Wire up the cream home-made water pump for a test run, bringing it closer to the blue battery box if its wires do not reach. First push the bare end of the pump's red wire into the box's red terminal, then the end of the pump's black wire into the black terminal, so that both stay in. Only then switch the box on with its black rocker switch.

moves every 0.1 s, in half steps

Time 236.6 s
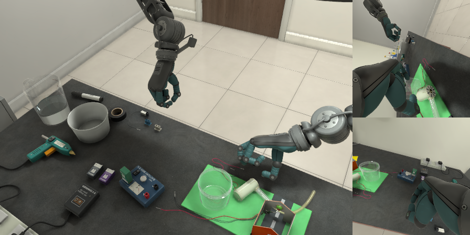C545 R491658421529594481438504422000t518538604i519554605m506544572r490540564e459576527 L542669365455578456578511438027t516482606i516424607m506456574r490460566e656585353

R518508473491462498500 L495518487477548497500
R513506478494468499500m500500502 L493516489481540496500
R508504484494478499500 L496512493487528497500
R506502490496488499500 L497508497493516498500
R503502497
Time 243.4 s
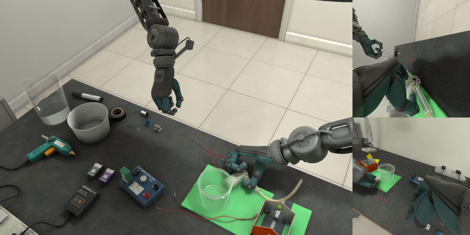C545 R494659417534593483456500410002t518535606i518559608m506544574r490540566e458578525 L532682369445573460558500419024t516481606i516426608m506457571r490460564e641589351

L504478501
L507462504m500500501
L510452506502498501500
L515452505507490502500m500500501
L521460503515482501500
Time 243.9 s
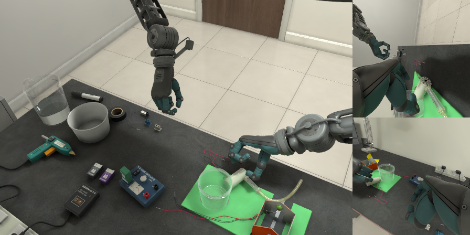C545 R494659417534592483456500410002t518535606i518559608m506544574r490540566e458578525 L535672370446574460561502421024t516480606i516426608m506457574r490460566e644582349

L529470501525472502500
L533476498532462505500
L537482501536456504500e570524533
L537484499536456504500e564522536
L536484495536456506500e563522540
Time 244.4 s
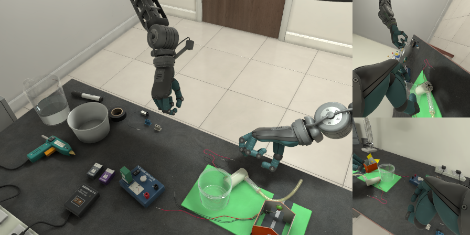C545 R494659417534592483456500410002t518535606i518559608m506544574r490540566e458578525 L544666370457584466583523450024t516480606i516426608m506457574r490460566e661585355

L536484497536456506500
L535486500534456504500
L530488497530462503500
L522490497521472503500
L514492499513482503500
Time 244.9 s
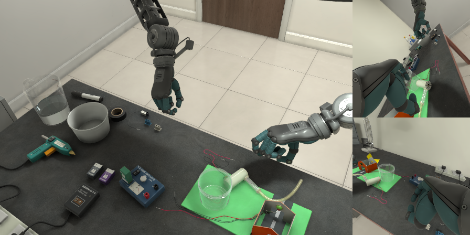C545 R494659417534592483456500410002t518535606i518559608m506544574r490540566e458578525 L553662370464591478593534491024t516480606i516426608m506457574r490460566e674589364

L506496501507492502500
L502500500
hold
hold
R511502495 L497498503506494499500t501493500i501508500
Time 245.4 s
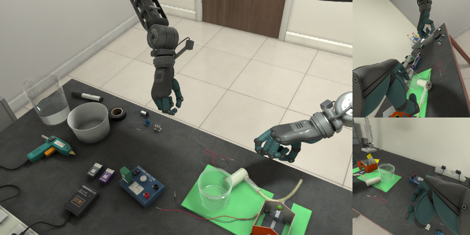C545 R494659417534593483456500410002t518535606i518559608m506544574r490540566e458578525 L554662370464591479593536496024t516480606i516426608m506457574r490460566e675589365

R526506490500500498500 L496494507512486499500t501489500i501512500
R547510481499500494500 L493490512520476499500t501490500i501512500
R564514474498500492500 L492488516526468498500t501493500i501505500
R573518468498500492500 L489490521531462499500t501495500i501504500
R576522465498500492500e532574470 L489492521534460498500t500496500e485524506
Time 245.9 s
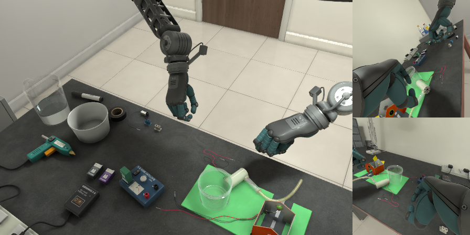C545 R508662411539590482456501410002t518535606i518559608m506544574r490540566e463592521 L552660374470595490591532525005t517468607i518438608m506457574r490460566e673593366

R576526463498500492500e537572466 L489498521534460498500t499505499i500504499m500500499e481526505
R571530462e543572465 L486500518534460498500t500502500i500501500m500499500
R567538461e549572464 L489508521534458498500t501501499i500501499
R560544459500500502500e552568461 L491512521534458498500t501496499i501503499m500500499r500500499
R546552462502502508500e552560459 L491516521533462498500t500499500i500501500m500501500r500500501
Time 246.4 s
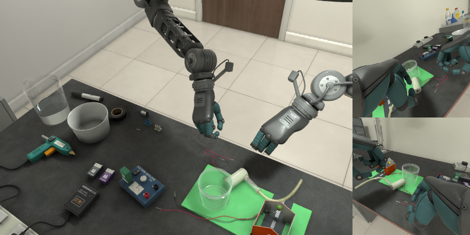C545 R526672400541589482456502410002t518535606i518559608m506544574r490540566e475611511 L549661381472595511574514566004t518468606i519441607m506456574r490460566e668601369

R530554464503504512500 L490518517529464499500t500499500i500502500m500500499r500500499
R516546473503502512500 L493516514522472499500t499499501i499498501m500500501r500500501
R507532486502502508500 L496510509514482499500
R501518494501502504500 L497504505506492501500t500499500
R500506498500500502500 L498502500
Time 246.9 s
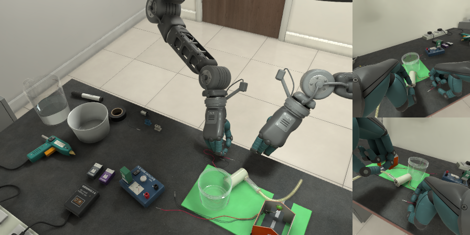C545 R530682394534592483454500411002t518535606i518559608m506544574r490540566e484620504 L547664384469593521558500582002t517466606i518441608m506457574r490460566e665607373

hold
hold
hold
R503502497
R507504494
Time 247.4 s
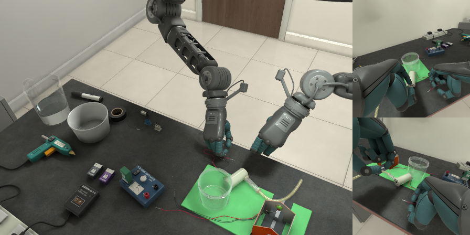C545 R531682394533593483455500411002t518535606i518559608m506544574r490540566e484620504 L547664384469593521558500582002t518466606i518441608m506457574r490460566e665607373

R508504492
R506504492
R506504492500498500500
R507504494
R506504492
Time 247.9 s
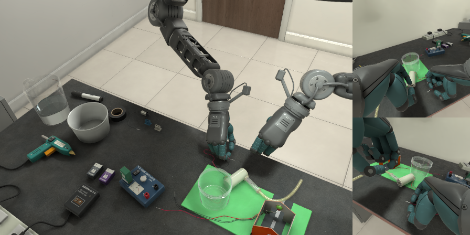C545 R533684392534593483456500410002t518535606i518559608m506544574r490540566e485621502 L547664384469593521558501582002t518466606i518441608m506457574r490460566e665607373

R504504493
R503504495500498500500
R501504496
hold
R499504496
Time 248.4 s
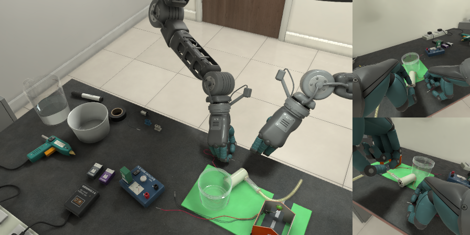C545 R533684391534593483456500410002t518535606i518559608m506544574r490540566e486622500 L547664384469593521558500582002t518466606i518441608m506457574r490460566e665607373

R499506496
R499506496
R499506496
R499506496
R497506497
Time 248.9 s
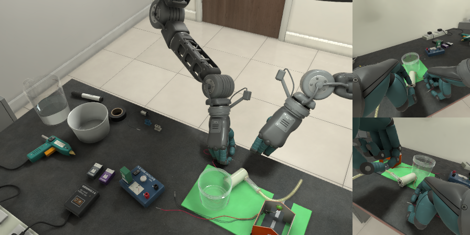C545 R533686390534593483456500410002t518535606i518559608m506544574r490540566e487622499 L547664384469593521558500582002t518466606i518441608m506457574r490460566e665607373

R498506499
R500506498
R499506496
R500500500
Rt499500501
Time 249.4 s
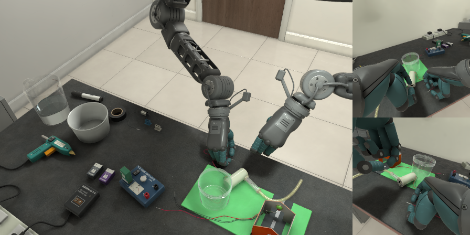C545 R533687389534593483456500410002t518535606i518559608m506544574r490540566e487622499 L547664384469593521558501582002t518466606i518441608m506457574r490460566e665607373

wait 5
R500502500
Rt499499500
hold
hold
R500502500t499504500i500495500
Rt500504500
hold
R500504500i501495500
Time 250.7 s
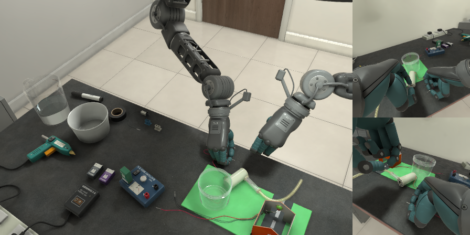C545 R533687389534593483456500410000t518538606i519555608m506544574r490540566e487622499 L547664384469593521558500582002t518466606i518441608m506457574r490460566e665607373

Rt500501500
Rt500497500i500500501
Rt500502499i500497498m500500499r500500499
Rt501505498i501495497m500500497r500500497
Rt500508497i501493496
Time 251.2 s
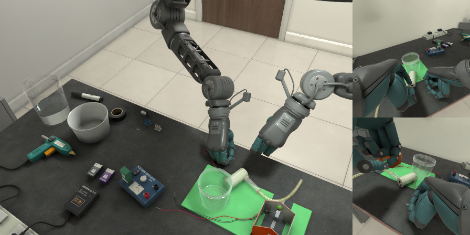C545 R533687389534593483456500410000t518539605i519551607m506544573r490540565e487622499 L547664384469593521558500582002t518466606i518441608m506457574r490460566e665607373

Rm500500497r500500497
Rm500500497r500500497
R500502502m500500497
Rt501507497m500500497r500500497
Rm500500497
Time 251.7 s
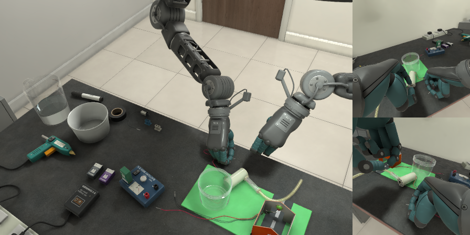C545 R533687389534593483456500410000t518539606i519551607m507544568r490540561e487622499 L547664384469593521558500582002t518466606i518441608m506457574r490460566e665607373

Ri502493496m500500497r500501497
hold
Ri500493496m500500497r500501498
Rt501507497i497495497r500501498
Rm500501498
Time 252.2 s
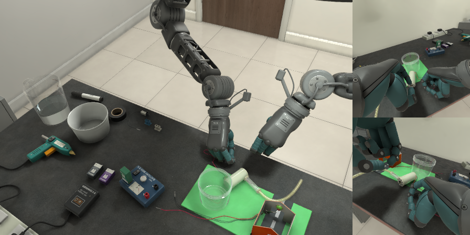C545 R533687389534593483456500410000t518540605i523549607m507544564r490542557e487622499 L547664384469593521558500582002t518466606i518441608m506457574r490460566e665607373

R500500500r500501499
R500496500t501507497i499494496m500501499r500501499
R500490500i499493496
R500484500i500493496
R498482500
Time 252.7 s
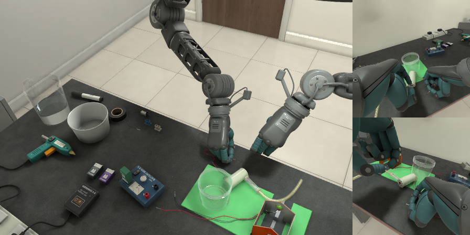C545 R533685389534593483456500410000t517541605i520550608m507545563r490543556e486622500 L547664384469593521558500582002t518466606i518441608m506457574r490460566e665607373

R500482500
R500486498
hold
R500498500
Rt502505498i501495497m500501499r500501499
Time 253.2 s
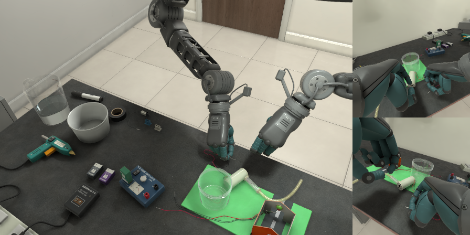C545 R533682389534593483456500410000t517541605i519550608m507545563r490543555e486622500 L547664384469593521558500582002t518466606i518441608m506457574r490460566e665607373

Rt501501500i500499499m500500499r500501500
R499500504500498500500t501500500i500500499m500500501r500500501
R497500513500496500500t501497500i500504500m500498504r500498505
R495498522500494500500t500494500i499508500m500498508r500498506
R493498524502494500500t500494500i499508500m500499507r500496508
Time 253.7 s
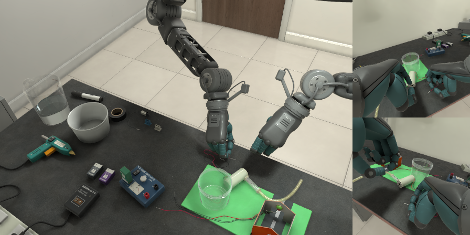C545 R532682393534593485459500409000t517537606i519557608m507543568r490542560e484620502 L547664384469593521558500582002t518466606i518441608m506457574r490460566e665607373

R494500518m500500506r500498507
R498500507500498500500m500500502
R500500502m500500502r500501502
Rm500500502
Rt500501500
R501502498m499500502
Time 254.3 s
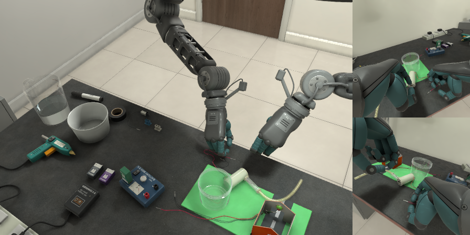C545 R532682394535593486460500408003t517534606i518560608m507543573r490540566e482619503 L547664384469593521558500582002t518466606i518441608m506457574r490460566e665607373

R505504495
R506504492
R506504492
R506506492500498500500
R504508493
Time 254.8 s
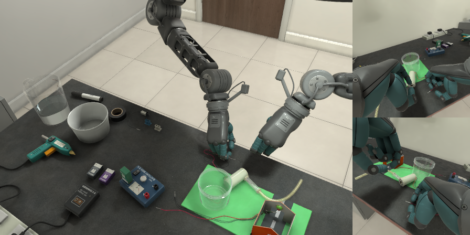C545 R533683393535593486461500408002t517534606i518560608m506543574r490540566e484620502 L547664384469593521558500582002t518466606i518441608m506457574r490460566e665607373

R504506493
R503504495
R501504496500498500500
R499506496
R499506496
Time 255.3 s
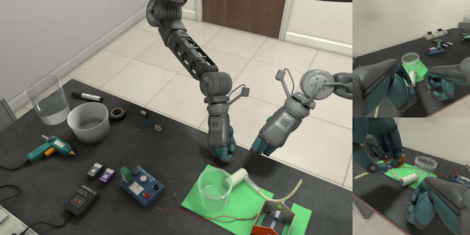C545 R533685391535593486462500407002t517534606i518560608m506543574r490540566e484621500 L547664384469593521558501582002t518466606i518441608m506457574r490460566e665607373

R500506498
R500506498
R499506496
R499506496
R499506496
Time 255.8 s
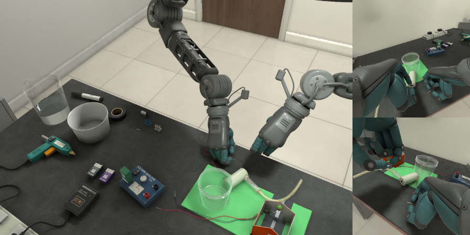C545 R533686390535593486462500407002t517534606i518560608m506543574r490540566e485621499 L547664384469593521558500582002t518466606i518441608m506457574r490460566e665607373

R499506496
R499506496
R500500502
Rt501504499i501497499m500500498r500500498
Rt501506497i501494497m501500497r500500497
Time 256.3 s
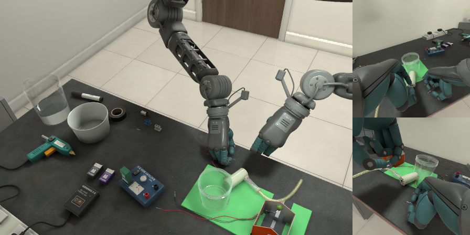C545 R533687390535593486462500407000t518536605i519559607m506543573r490540565e485621499 L547664384469593521558500582002t518466606i518441608m506457574r490460566e665607373

Rt501506497i501493497m501500497r500500497
Rt500505498m500500497r500500497
Ri500497499m500500497r500500497
Rt499494503i499506503m500500502r500500503
Rm500501504
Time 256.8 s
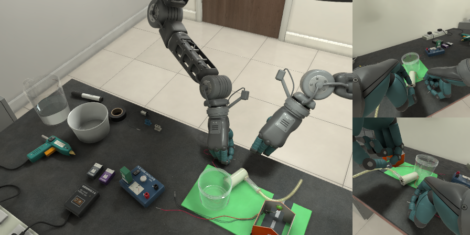C545 R533687390535593486462500407000t518538604i519556606m507543571r490540563e485621499 L547664384469593521558500582002t518466606i518441608m506457574r490460566e665607373

R500502498r500500504
Rm500500502
Rt500499501m500500502
hold
hold
Rt500504501i500496501
